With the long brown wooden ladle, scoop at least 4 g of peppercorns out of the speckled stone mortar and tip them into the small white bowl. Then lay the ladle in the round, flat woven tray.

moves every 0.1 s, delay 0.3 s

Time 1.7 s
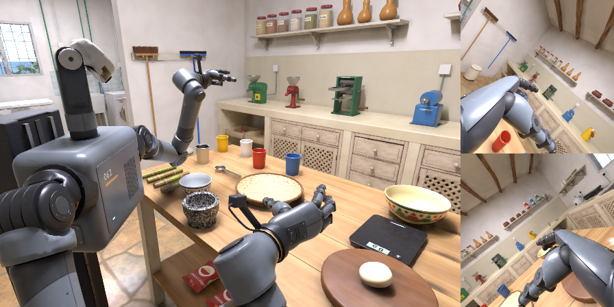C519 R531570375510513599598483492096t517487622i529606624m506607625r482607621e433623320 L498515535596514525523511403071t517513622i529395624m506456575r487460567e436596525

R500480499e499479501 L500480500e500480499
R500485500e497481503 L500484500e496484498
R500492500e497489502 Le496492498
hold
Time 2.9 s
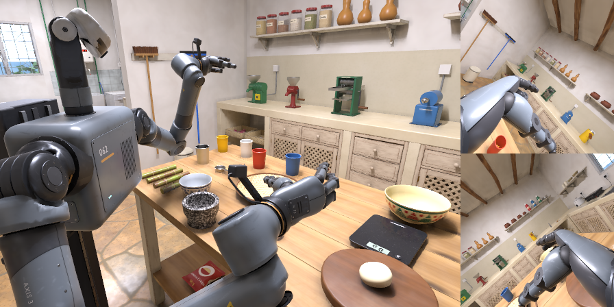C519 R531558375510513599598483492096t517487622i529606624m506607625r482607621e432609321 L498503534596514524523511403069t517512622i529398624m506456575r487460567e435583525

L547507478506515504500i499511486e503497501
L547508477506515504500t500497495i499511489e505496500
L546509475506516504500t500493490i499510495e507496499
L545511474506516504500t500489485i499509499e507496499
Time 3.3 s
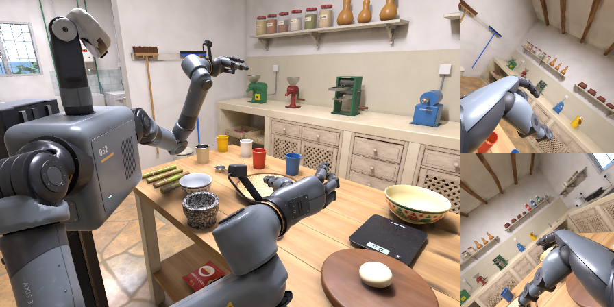C519 R532558375511513599598483492096t517487622i529606624m506607625r482607621e432609321 L514505528598518511508518402043t517497624i527418617m506456575r487460567e437582525

L544514473506517505500t500490488i499505500e508496499
R500500500 L542514472507517505500t500490493i500503500e508496499
L540516471507517504500t500490498e508495499
L538518470506517504500t500498499i499505498m500500499r500500499e508495499
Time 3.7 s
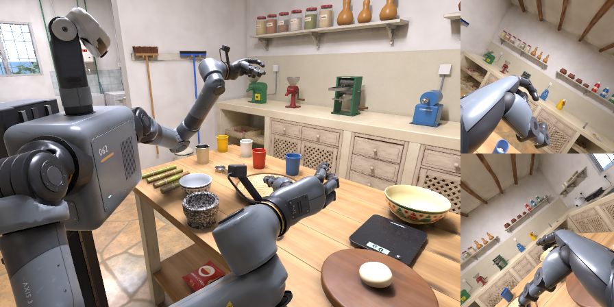C519 R532558375511513599598483492096t517487622i529606624m506607625r482607621e432609321 L534510517596525491484526405027t517487612i526430609m506456575r487460567e439580525

L535520470506517505500t500502500i500501500m500500499r500501500
L532520471507517505500t500498500m500500501r500501500
L530522472507517505500i500498501m500500501r500500501
L527523472506517505500t500496500r500499500
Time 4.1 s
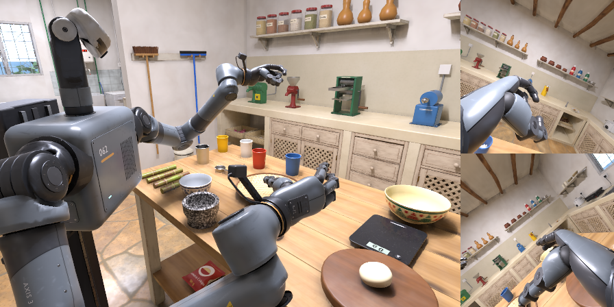C519 R532558375511513599598483492096t517487622i529606624m506607625r482607621e432609321 L551518504589534470459532415017t517479608i526434608m506456575r487460566e443578525

L525526471506517505500
L522527472507517504500e506491501
L519528473507517504500
L517529475506517505500
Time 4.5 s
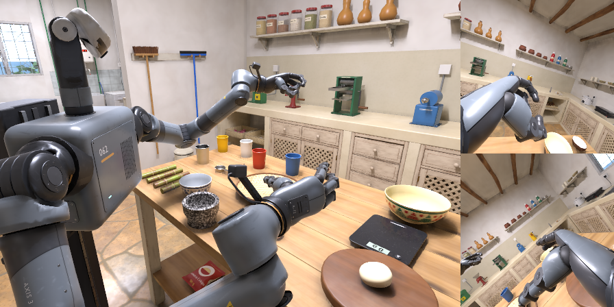C519 R532558375511513599598483492096t517487622i529606624m506607625r482607621e432609321 L564528491576545453437536431015t517476608i526433609m506456575r487460567e447576524

L514530476506517505500
L512531477507517505500
L509533478507517505500
L507534479507517505500
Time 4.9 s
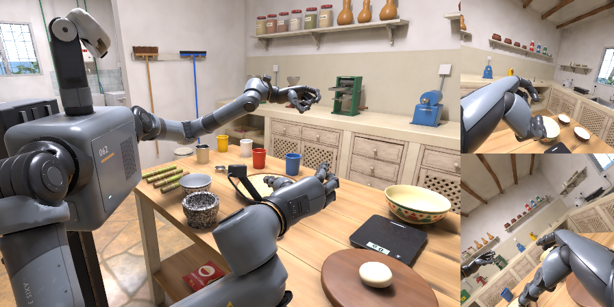C519 R531558375511513599598483492096t517487622i529606624m506607625r482607621e432609320 L572541479559555441419536453015t517476608i526433609m506456575r487459567e450572524

L505535480507517505500
L503536482507517505500
L500538484507517506500
L498538485506517506500
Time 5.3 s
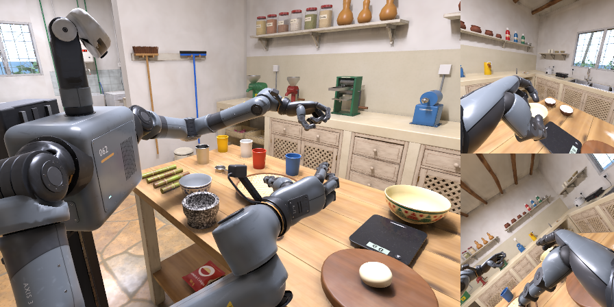C519 R532558375511513599598483492096t517487622i529606624m506607625r482607621e432609320 L575556470539565435408533479015t517476608i526433609m506456575r487459567e454568523

L496538487506517505500
L495540489507517505500
L493541491507517505500
L492542493507516505500
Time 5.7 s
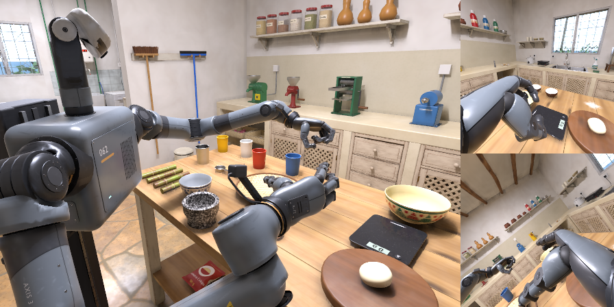C519 R532558375511513599598483492096t517487622i529606624m506607625r482607621e432609320 L575571463519573434404527502015t517476608i526433609m506456575r487459567e459568520

L490543495507516505500
L488544497507517505500
L488544499507517505500
L487546501507517505500
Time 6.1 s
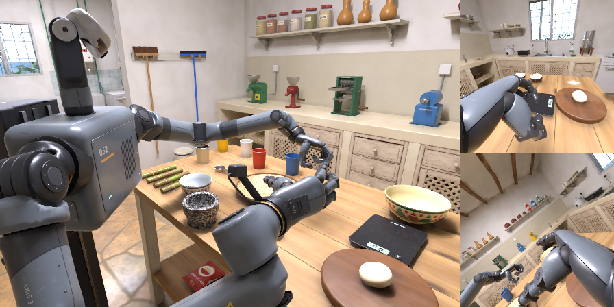C519 R532558375511513599598483492096t517487622i529606624m506607625r482607621e432609320 L571591459494580441407517531015t517476608i526433609m506456575r487459567e464571515

L486547503507516505500
L486547505507515505500e510503484
L487543505506513504500e510502485
L489537505505511503500
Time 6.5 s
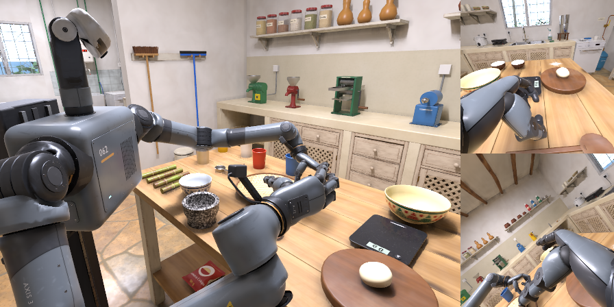C519 R532558375511513599598483492096t517487622i529606624m506607625r482607621e432609320 L564611459474584453417506555015t517476608i526433609m506456575r487459567e469575508

L492527504503508502500
L496517503502504501500
L498508501
L499502501501500500500
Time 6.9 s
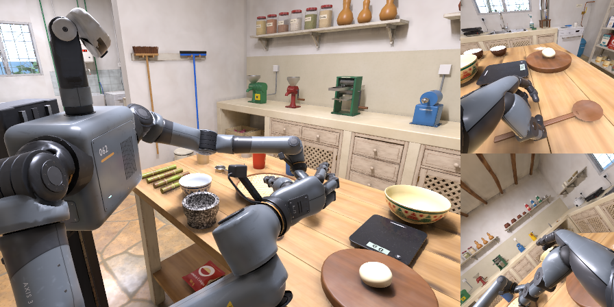C519 R532558375511513599598483492096t517487622i529606624m506607625r482607621e432609321 L559629462462585465428496570015t517476608i526433609m506456575r487459567e473576502

hold
hold
L502507502500501500500
L503514504
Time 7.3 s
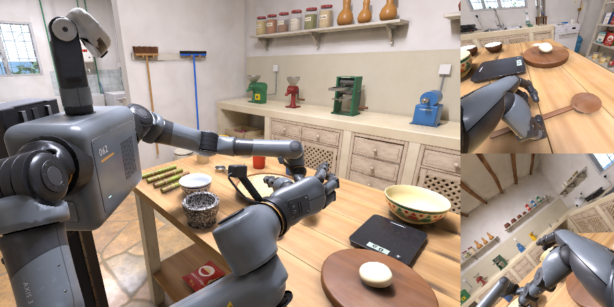C519 R532558375510513599598483492096t517487622i529606624m506607625r482607621e432609321 L558632462460586467430495571015t517476608i526433609m506456575r487459567e474577500

L502516502500501500500
L501513501
L500510500
L500508501
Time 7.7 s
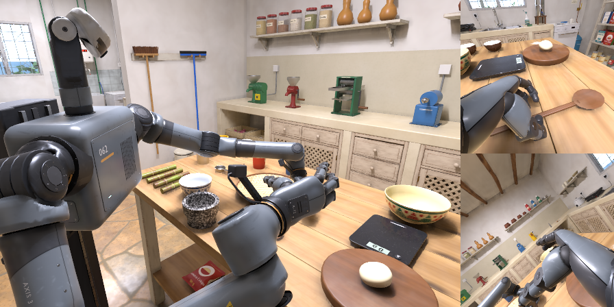C519 R532558375511513599598483492096t517487622i529606624m506607625r482607621e432609321 L558636463460586467431495572015t517476608i526433609m506456575r487459567e476577497

hold
hold
L500500500
hold
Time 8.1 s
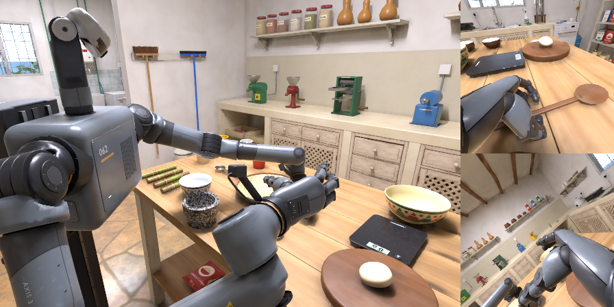C519 R531558375511513599598483492096t517487622i529606624m506607625r482607621e432609321 L558640464460586468431495572015t517476608i526433609m506456575r487459567e477578494

hold
L500503500
L499506501
hold
L499503501
Lr500501501
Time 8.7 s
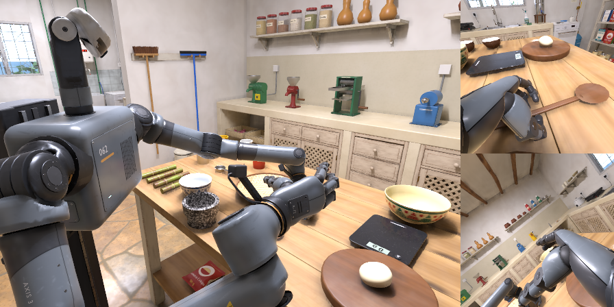C519 R531558375510513599598483492096t517487622i529606624m506607625r482607621e432609321 L558641464460586468431495572015t517476608i526433609m506456575r487459567e477578494

hold
Lt500498500i500503500
Lt500495500i500505500r500500501
Li500505500
Li500505500
Lt500498500i500505500
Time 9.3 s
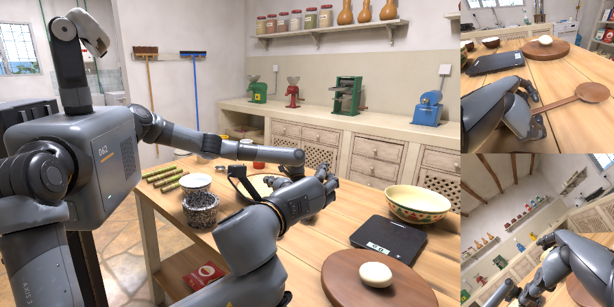C519 R531558374511513599598483492096t517487622i529606624m506607625r482607621e432609321 L559641463461586468431495572014t517475608i526433609m506456575r487460566e477578493

Lt500498500i500505500
Lt500498500i500505500
Lt500502500i500505500
Li500505500
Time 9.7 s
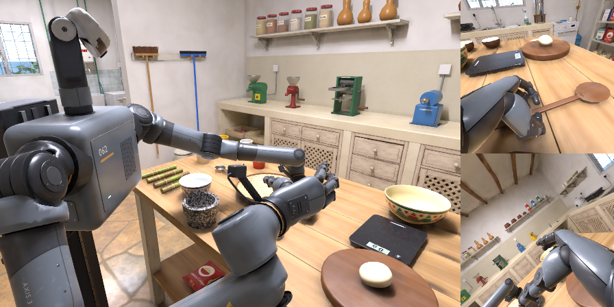C519 R531558374511513599598483492096t517487622i529606624m506607625r482607621e432609321 L559641463461586468431495572006t517470608i525440609m506456575r487460566e477578493

Lt500500499i500501499
Lt500496499i500502498m500500499r500499500
Lt501493498i500504497m500500497r500500498
Lt501493498i500505497r500500497
